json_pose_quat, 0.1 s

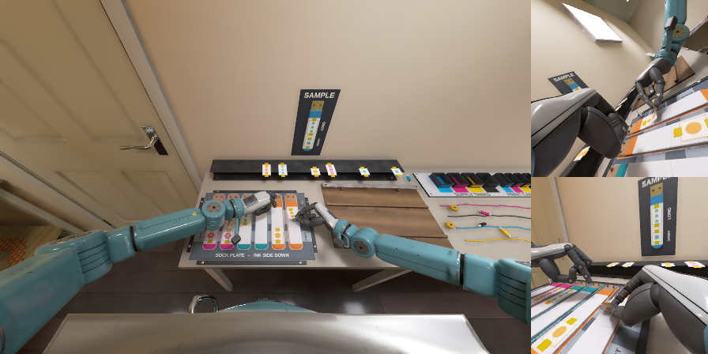R 417 -122 34, 11 80 -59, 97 5 26, 0, tips 16 39 123, 18 49 124, 7 45 63. L 446 -26 63, 30 -51 -81, -40 70 -59, 0, tips 23 -47 82, 17 -52 125, 6 -43 79. Base. Head 0 50. Camera 111 0 628, 64 0 -77, 0 -100 0
{"right": {"position": [0.417, -0.122, 0.034], "rotation": [0.237, -0.571, -0.686, -0.383], "gripper": 0.000, "thumb": [0.016, 0.039, 0.123], "index": [0.018, 0.049, 0.124], "middle": [0.007, 0.045, 0.063]}, "left": {"position": [0.446, -0.026, 0.063], "rotation": [0.082, -0.246, 0.919, -0.297], "gripper": 0.000, "thumb": [0.023, -0.047, 0.082], "index": [0.017, -0.052, 0.125], "middle": [0.006, -0.043, 0.079]}, "base": [0.000, 0.000, 0.000], "head": [0.001, 0.872]}

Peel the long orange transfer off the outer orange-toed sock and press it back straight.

{"right": {"position": [0.417, -0.122, 0.033], "rotation": [0.235, -0.574, -0.683, -0.385], "thumb": [0.017, 0.046, 0.119], "index": [0.019, 0.042, 0.121]}, "left": {"thumb": [0.021, -0.045, 0.080], "index": [0.017, -0.050, 0.125], "middle": [0.006, -0.044, 0.075]}, "head": [0.000, 0.871]}
